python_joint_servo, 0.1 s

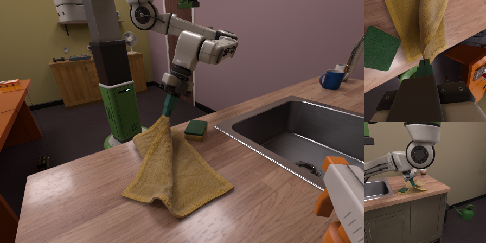R joints -42 71 96 113 -87 -73 -49, 661 -203 996, -15 -40 -90, -32 -85 43, 2. Torso joints 503. Camera 1087 -566 1251, -62 63 -46, 73 68 -5
arm.servo_j([-0.731, 1.243, 1.670, 1.972, -1.516, -1.271, -0.854])
arm.gripper.move(0.002)
torso.move(0.503)

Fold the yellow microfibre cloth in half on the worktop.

arm.servo_j([-0.810, 1.177, 1.701, 1.925, -1.536, -1.239, -0.718])
arm.gripper.move(0.000)
